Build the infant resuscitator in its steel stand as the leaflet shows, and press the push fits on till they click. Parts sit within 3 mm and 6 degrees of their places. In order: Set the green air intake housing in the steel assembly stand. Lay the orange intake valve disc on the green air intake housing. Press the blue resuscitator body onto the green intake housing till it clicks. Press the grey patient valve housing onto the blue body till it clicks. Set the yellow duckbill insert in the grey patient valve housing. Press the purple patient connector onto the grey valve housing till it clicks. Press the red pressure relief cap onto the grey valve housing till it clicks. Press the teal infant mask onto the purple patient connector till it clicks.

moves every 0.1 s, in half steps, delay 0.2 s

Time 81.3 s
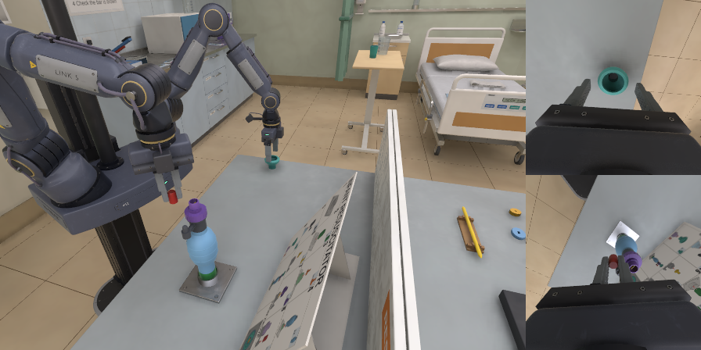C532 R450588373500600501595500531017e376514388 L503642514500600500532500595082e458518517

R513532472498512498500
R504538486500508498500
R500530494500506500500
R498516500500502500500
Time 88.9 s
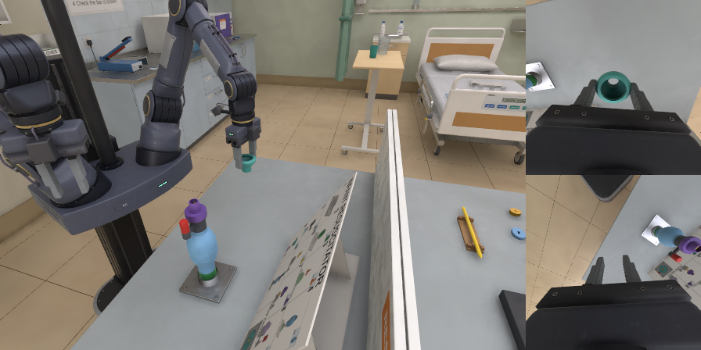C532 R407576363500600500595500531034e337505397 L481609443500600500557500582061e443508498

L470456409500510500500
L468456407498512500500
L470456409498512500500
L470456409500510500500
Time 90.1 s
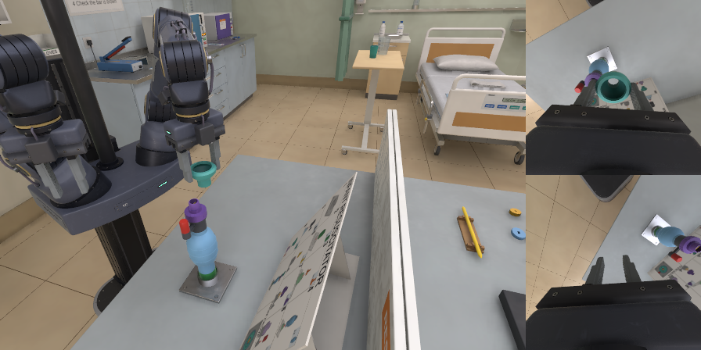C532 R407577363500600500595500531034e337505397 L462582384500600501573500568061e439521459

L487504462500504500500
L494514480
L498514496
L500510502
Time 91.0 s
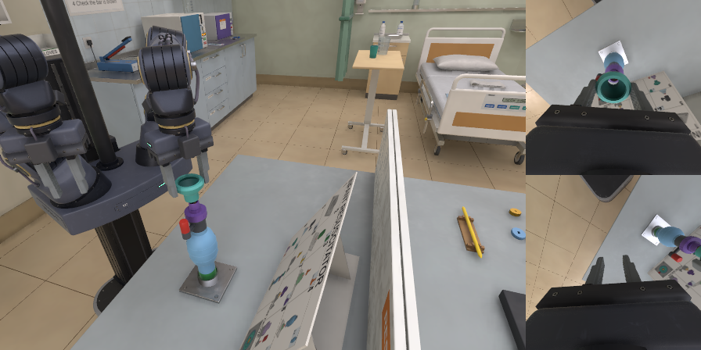C532 R407577363500600500595500531034e337505397 L459583375500600501575500566061e437528450

R502500504 L502498508
R502500506
hold
hold
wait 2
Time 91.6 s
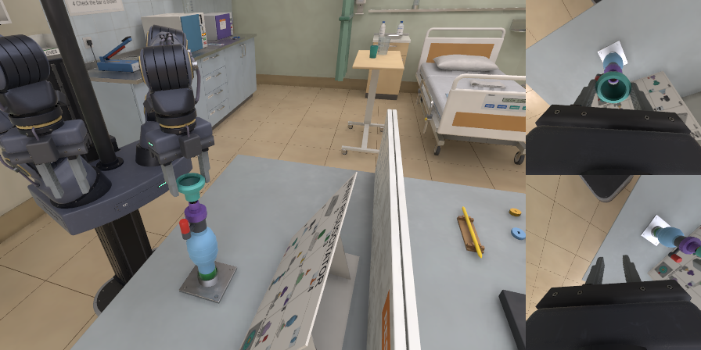C532 R407577364500600500595500531034e337505397 L459583375500600501575500566061e437528450

hold
L498506504
L498512504498500500500
L498516504
L500512504
L500508504
hold
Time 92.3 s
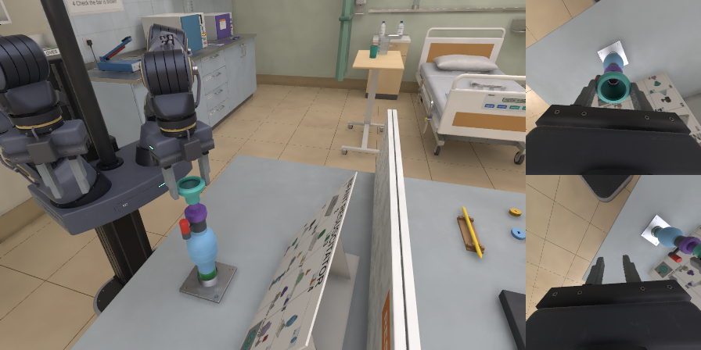C532 R407577364500600500595500531034e337505397 L459586375500600500575500566061e438527451

hold
hold
hold
L498508502
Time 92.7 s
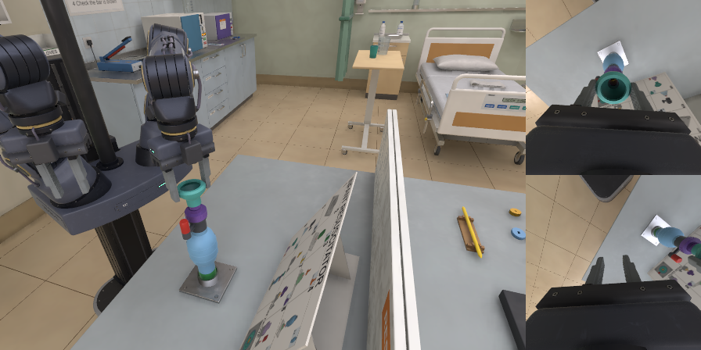C532 R407577364500600500595500531034e337505397 L459587375500600500575500566061e438527451

L500520502
L500526502
L500524504
L500530504502500500500
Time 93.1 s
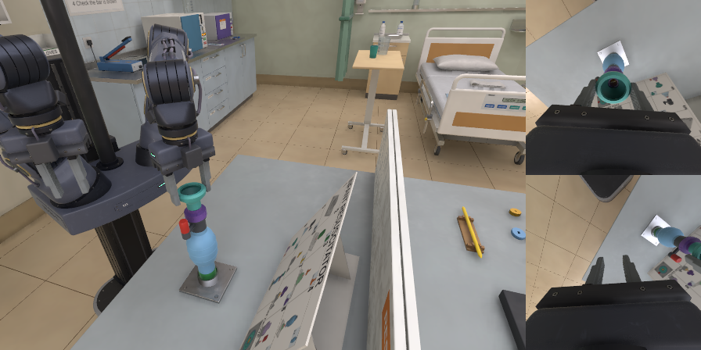C532 R407577364500600500595500531034e337505397 L459589375500600500575500566061e438527451

L500536502
hold
L500532504
L500520506
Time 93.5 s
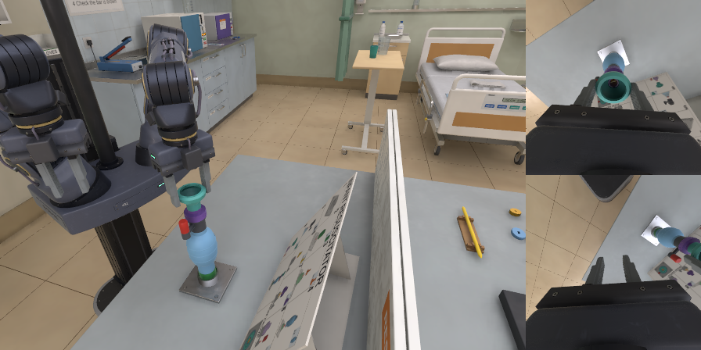C532 R407577364500600500595500531034e337505397 L459590375500600499575500566061e438527451

L500508506
L500502504
L500496504
L500494506
hold
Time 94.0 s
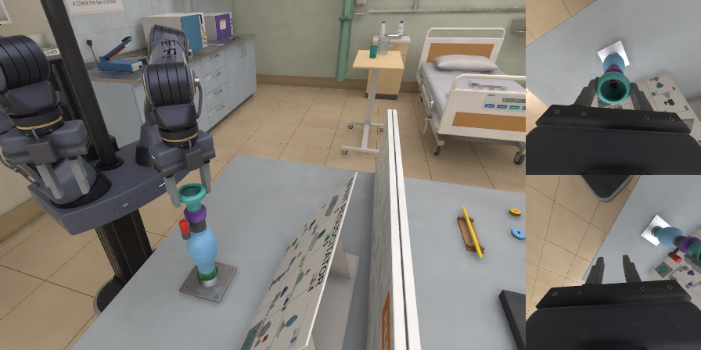C532 R407577363500600500595500530034e337505397 L459590375500600500575500566061e438528451

hold
hold
L500498504500500498531
hold
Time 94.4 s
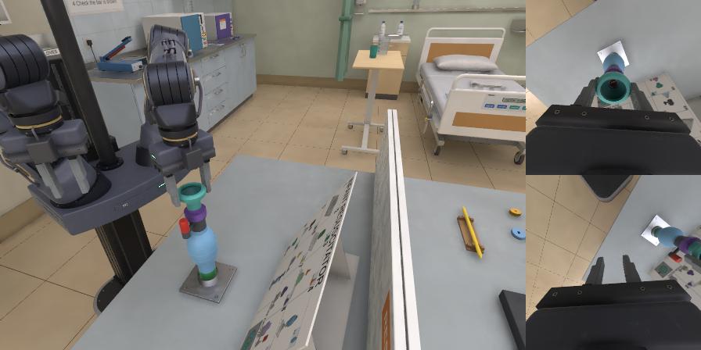C532 R407577364500600500595500531034e337505397 L459589375500600500575500566061e438527451

hold
hold
hold
hold
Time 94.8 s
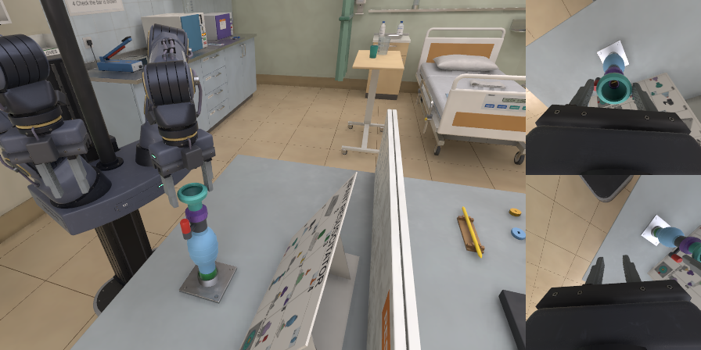C532 R407577364500600500595500531034e337505397 L459589375500600500575500566085e438527451

L498496502
L498484502
L498470506
L496456520
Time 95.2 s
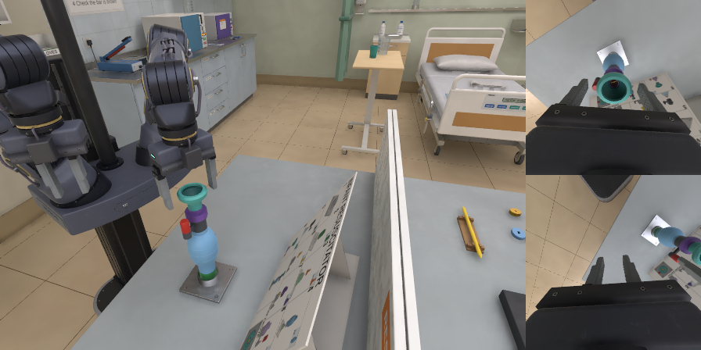C532 R407577364500600500595500531034e337505397 L459588375501600500575500566092e438527451

L493446538
L489442564
L485444582
L482452584
